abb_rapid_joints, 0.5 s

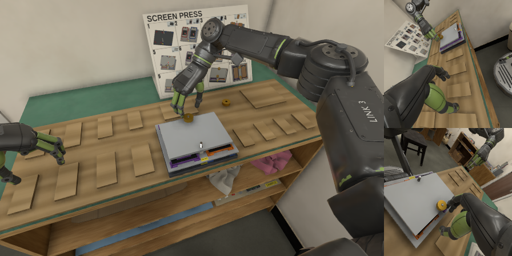R joints 97 33 -100 59 135 -85 -87, 539 -168 76, -1 0 -100, -34 94 0, 47, tips 15 17 124, 23 82 126, 6 77 125, -10 41 66, -21 39 59. L joints 93 69 -85 112 111 -65 -29, 420 223 106, 0 0 -100, -35 93 0, 70, tips 15 -5 125, 24 -89 125, 6 -90 125, -10 -40 66, -22 -39 59. Torso joints 295. Base. Head -19 46. Camera 99 -24 465, 66 -23 -72, -32 -95 0
T_ROB_R: MoveAbsJ [96.6,32.6,-99.5,59.2,135.0,-84.8,-86.5], vmax, fine, tool0;
T_ROB_R: g_MoveTo 47.4;
T_ROB_R: Set_thumb [15.0,17.3,124.3];
T_ROB_R: Set_index [23.1,81.9,125.7];
T_ROB_R: Set_middle [6.0,77.4,125.1];
T_ROB_R: Set_ring [-9.9,40.5,66.0];
T_ROB_R: Set_little [-21.2,39.0,59.4];
T_ROB_L: MoveAbsJ [93.5,69.2,-84.6,112.2,111.4,-64.6,-28.6], vmax, fine, tool0;
T_ROB_L: g_MoveTo 69.7;
T_ROB_L: Set_thumb [15.2,-4.6,124.6];
T_ROB_L: Set_index [23.9,-89.0,125.4];
T_ROB_L: Set_middle [6.5,-89.6,125.0];
T_ROB_L: Set_ring [-9.8,-40.0,65.8];
T_ROB_L: Set_little [-21.5,-39.3,59.3];
Set_torso [294.7];
Set_base [0.0,0.0,0.0];
Set_head [-18.9,45.9];

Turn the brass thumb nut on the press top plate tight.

T_ROB_R: MoveAbsJ [97.1,41.8,-98.6,70.7,133.0,-83.7,-84.3], vmax, fine, tool0;
T_ROB_R: g_MoveTo 41.5;
T_ROB_R: Set_thumb [15.0,17.4,124.3];
T_ROB_R: Set_index [23.1,71.9,124.7];
T_ROB_R: Set_middle [6.0,76.4,125.1];
T_ROB_R: Set_ring [-10.0,40.6,66.2];
T_ROB_R: Set_little [-20.9,38.9,59.3];
T_ROB_L: MoveAbsJ [93.5,69.4,-84.6,112.4,111.4,-64.5,-28.6], vmax, fine, tool0;
T_ROB_L: Set_thumb [15.4,-4.9,124.3];
T_ROB_L: Set_index [23.9,-89.3,125.4];
T_ROB_L: Set_middle [6.5,-89.9,124.9];
T_ROB_L: Set_ring [-9.8,-40.1,65.4];
T_ROB_L: Set_little [-21.4,-39.2,59.3];
Set_base [0.2,-0.2,-0.1];
